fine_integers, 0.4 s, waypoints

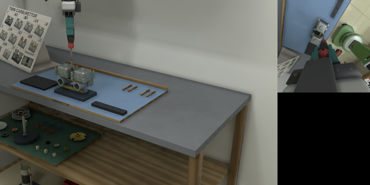R 591 -31 306, 0 0 -100, -79 -62 0, 31. Base. Camera -581 -1080 705, 78 48 -39, 53 -85 2
59088,-3115,30614,-28241,13718,-32,3114,0,0,0

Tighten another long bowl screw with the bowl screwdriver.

59268,-3079,30616,-31427,-605,67,2157,1,-22,-1
